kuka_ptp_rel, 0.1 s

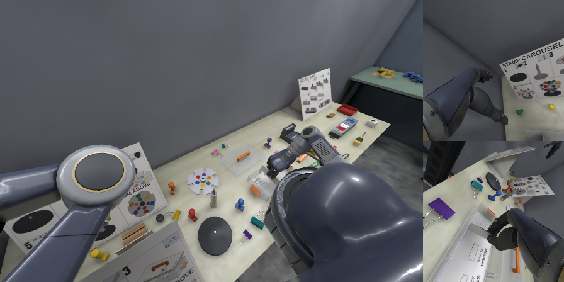R joints 101 65 -85 61 106 -100 -129, 284 -520 66, 19 8 -98, 4 100 9, 0, tips 15 39 124, 24 50 125, 7 51 125, -10 43 56, -22 42 51. L joints -36 99 57 113 -79 -97 -55, 433 318 374, 0 1 -100, -94 -34 0, 96, tips 15 12 123, 21 -106 124, 4 -106 125, -13 -107 122, -28 -104 102. Torso joints 600. Base. Camera 100 -49 667, 60 -42 -68, -57 -82 0

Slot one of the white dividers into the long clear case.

R: PTP_REL {A1 0.02, A2 -0.18, A3 -0.07, A4 -0.12, A5 -0.15, A6 0.10, A7 -0.19}
R: GRIP(0.3)
